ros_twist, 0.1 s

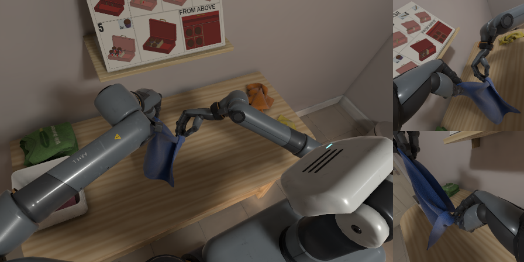R 516 -37 997, -32 65 -69, 91 42 -2, 0, tips 17 44 121, 25 59 125, 6 58 125, -13 52 121. L 510 73 1155, 7 -7 -100, -69 71 -10, 0, tips 16 -43 124, 24 -54 126, 6 -52 125, -13 -47 121. Base. Camera 66 227 1757, 48 -34 -81, -46 -88 10

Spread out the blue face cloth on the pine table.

right_twist: {linear: {x: 0.004, y: -0.001, z: 0.002}, angular: {x: 0.04, y: 0.01, z: -0.01}}
right_gripper: {position: 0.007}
right_thumb: {thumb_x: -0.006, thumb_y: -0.048, thumb_z: 0.016}
right_index: {index_x: 0.000, index_y: 0.025, index_z: 0.005}
right_middle: {middle_x: 0.000, middle_y: 0.016, middle_z: 0.005}
right_ring: {ring_x: -0.005, ring_y: 0.016, ring_z: 0.000}
left_twist: {linear: {x: 0.000, y: 0.000, z: 0.000}, angular: {x: 0.00, y: 0.00, z: 0.00}}
left_gripper: {position: 0.000}
left_thumb: {thumb_x: 0.000, thumb_y: 0.000, thumb_z: 0.000}
left_index: {index_x: 0.000, index_y: 0.000, index_z: 0.000}
left_middle: {middle_x: 0.000, middle_y: 0.000, middle_z: 0.000}
left_ring: {ring_x: 0.000, ring_y: 0.000, ring_z: 0.000}
cmd_vel: {linear: {x: 0.000, y: 0.000}, angular: {z: 0.00}}
